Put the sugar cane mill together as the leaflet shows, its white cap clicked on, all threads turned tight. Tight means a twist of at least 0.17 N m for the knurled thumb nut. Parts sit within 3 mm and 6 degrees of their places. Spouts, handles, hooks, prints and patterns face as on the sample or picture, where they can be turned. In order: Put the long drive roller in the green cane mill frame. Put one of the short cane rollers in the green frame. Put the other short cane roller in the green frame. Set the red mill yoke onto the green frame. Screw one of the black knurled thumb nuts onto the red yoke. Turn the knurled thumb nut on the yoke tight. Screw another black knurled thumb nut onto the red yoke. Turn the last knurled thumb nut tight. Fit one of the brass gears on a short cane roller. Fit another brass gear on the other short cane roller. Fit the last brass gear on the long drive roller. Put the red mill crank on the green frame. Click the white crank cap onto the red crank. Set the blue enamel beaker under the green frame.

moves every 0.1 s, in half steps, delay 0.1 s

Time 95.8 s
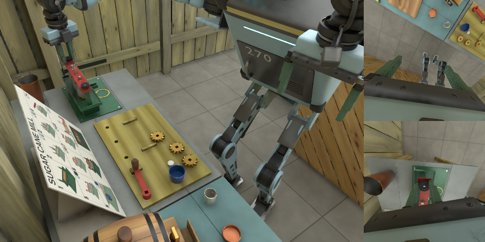C543 R398635477501600502572498570024e459574524 L564586354500600500428500569110e631552323

R500500500500614500500
R500500500500614500500
R500500500500612500500e500496498 Le502500500
R500500500500612500500
R500500500500614500500
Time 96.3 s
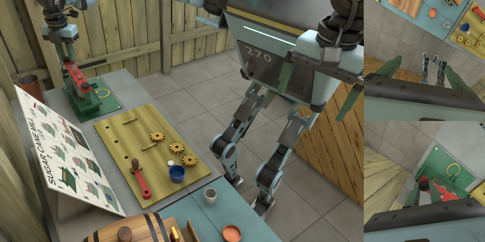C543 R398635477501600501596500471024e458574524 L564586355500600500428500569110e631552323

R500500500500614500500
R500500500500612500500
R500500500500614500500e502496498
R500502500500614500500
R500502498500614500500
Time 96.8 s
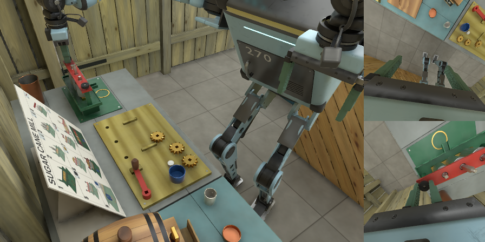C543 R398635477501600501520500402024e459574524 L564586355500600500428500569110e631552323

R500502498500612500500
R500502500500612500500e502496500
R500502500500612500500 Le498506498
R500502498500614500500
R500502498500614500500e500498498
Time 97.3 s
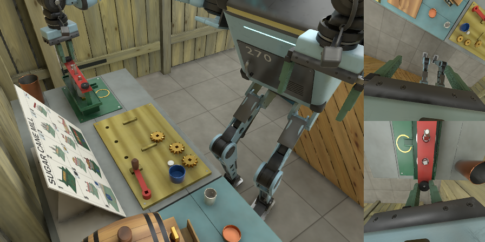C543 R398635477500600501424501435024e459573524 L564586355500600500428500569110e631552323

R500502498500612500500
R500502498500614500500
R500502500500614500500
R500502500500612500500e502496500
R500502498500586500500
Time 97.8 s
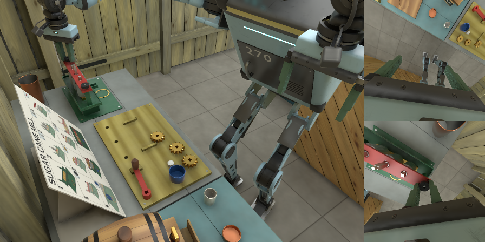C543 R398635477500600501406500535024e459574525 L564586355500600500428500569110e630552323

R500502498500542500500
R500502498500512500500
hold
hold
R500502500500498500510
hold
